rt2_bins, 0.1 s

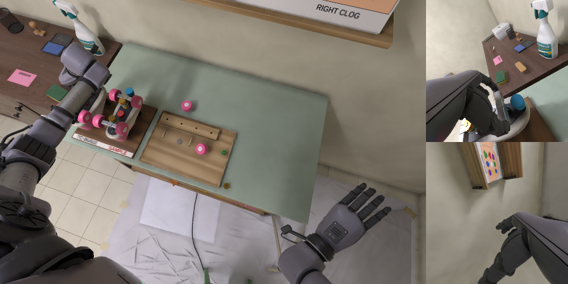R 444 -255 299, 75 -49 -44, 58 16 80, 96, tips 15 -12 123, 26 105 124, 5 106 125, -16 106 122, -40 102 103. L 364 730 178, 5 2 -100, 32 -95 0, 39, tips 15 -10 124, 24 -83 125, 5 -45 62, -12 -43 56, -28 -40 50. Base. Head 33 69. Camera 207 30 869, 30 20 -93, 54 -84 0

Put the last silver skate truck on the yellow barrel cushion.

0 128 128 128 128 128 128 0 128 128 128 128 128 128 128 128 128 128 128 128 128 128 128 128 128 126 128 128 128 189 128 128 128 128 128 128 128 128 128 128 128 128 128 128 128 128 128 128 128 128
